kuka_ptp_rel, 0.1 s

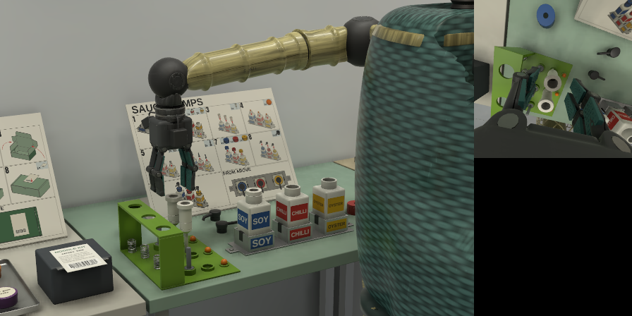R joints 95 5 84 95 94 84 -90, 627 247 146, 1 0 -100, 0 -100 0, 59. Torso joints 657. Camera -858 918 660, 84 -47 -27, -49 -87 -1

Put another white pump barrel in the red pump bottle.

PTP_REL {A1 -0.25, A2 0.01, A3 -0.21, A4 0.08, A5 -0.30, A6 -0.21, A7 0.08}
GRIP(48.4)
